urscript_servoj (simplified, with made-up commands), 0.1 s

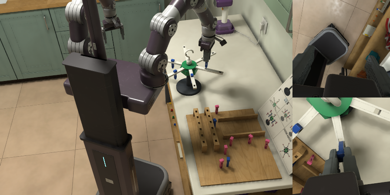R joints 21 29 23 94 0 34 -109, 436 -334 241, 0 0 -100, 100 -5 0, 13. L joints 5 14 31 102 0 34 35, 413 219 273, 0 0 -100, 64 -77 0, 94. Torso joints 836. Base. Camera -1031 -707 1363, 65 34 -68, 40 -91 -7
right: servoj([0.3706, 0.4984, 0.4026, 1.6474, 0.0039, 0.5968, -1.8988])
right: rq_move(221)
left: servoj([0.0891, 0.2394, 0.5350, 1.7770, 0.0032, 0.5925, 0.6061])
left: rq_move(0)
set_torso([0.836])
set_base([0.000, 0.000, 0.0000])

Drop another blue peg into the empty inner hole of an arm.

right: servoj([0.3706, 0.5075, 0.4081, 1.6449, 0.0039, 0.5847, -1.8987])
right: rq_move(255)
